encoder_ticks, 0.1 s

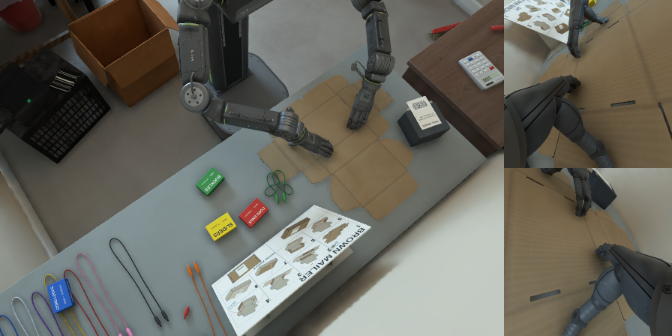R joints 59 38 -65 84 69 -53 -6, 601 -128 777, 1 1 -100, 70 71 2, 81, tips 12 -31 88, 18 110 90, 3 112 90, -11 111 88, -26 105 69. L joints 59 33 -64 80 77 -57 -22, 591 93 777, 0 -1 -100, -52 86 -1, 81, tips 13 31 89, 18 -110 90, 4 -112 90, -11 -111 88, -26 -105 69. Torso joints 623. Base. Camera 859 -600 1939, -26 21 -94, 60 80 1
2717,2475,1303,3000,2831,1440,1978,81,12,-31,88,18,110,90,3,112,90,-11,111,88,-26,105,69,2716,2420,1324,2956,2919,1397,1795,81,13,31,89,18,-110,90,4,-112,90,-11,-111,88,-26,-105,69,623,0,0,2048

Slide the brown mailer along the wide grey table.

2713,2476,1302,3002,2824,1443,1988,81,17,-31,89,18,109,90,4,107,93,-11,111,87,-26,106,69,2714,2420,1324,2953,2920,1398,1792,81,13,31,89,18,-111,90,4,-108,93,-11,-111,88,-26,-106,70,622,0,0,2048
